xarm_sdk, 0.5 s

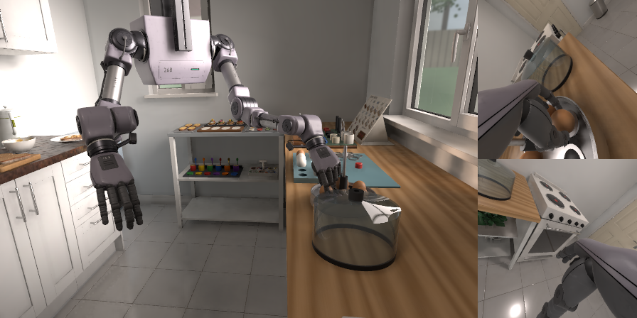R 592 -425 986, 0 0 -100, 100 0 0, 96, tips 15 -12 123, 26 105 124, 5 106 125, -16 106 122, -40 102 103. L 689 175 911, 14 21 -97, -85 53 -1, 23, tips 15 -20 124, 23 -71 126, 5 -45 62, -12 -43 56, -28 -40 50. Base. Camera 1246 -578 1276, -78 57 -27, 60 80 -4
right.set_servo_cartesian([592.3, -424.8, 986.1, 180.0, 0.0, 90.0])
right.set_gripper_position(850)
right.move_thumb(15.0, -12.0, 123.1)
right.move_index(25.9, 105.4, 124.4)
right.move_middle(5.0, 106.3, 125.3)
right.move_ring(-16.1, 106.2, 121.7)
right.move_little(-39.7, 102.0, 103.2)
left.set_servo_cartesian([689.1, 174.6, 911.2, -179.4, 14.4, -121.7])
left.set_gripper_position(203)
left.move_thumb(14.7, -20.4, 124.2)
left.move_index(22.7, -71.4, 125.6)
left.move_middle(5.0, -45.2, 62.3)
left.move_ring(-11.8, -42.8, 55.7)
left.move_little(-27.8, -40.4, 50.3)
base.move(0.0, 0.0, 0.0)

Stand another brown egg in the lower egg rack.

right.set_servo_cartesian([592.2, -424.3, 985.9, 180.0, 0.0, 90.0])
left.set_servo_cartesian([689.6, 174.9, 904.2, -179.3, 14.6, -121.8])
left.set_gripper_position(223)
left.move_thumb(14.7, -18.3, 124.0)
left.move_index(22.7, -72.5, 125.5)
left.move_middle(5.0, -44.4, 62.8)
left.move_ring(-11.7, -42.8, 55.6)
left.move_little(-27.4, -39.7, 50.9)
base.move(0.2, -0.1, 0.0)
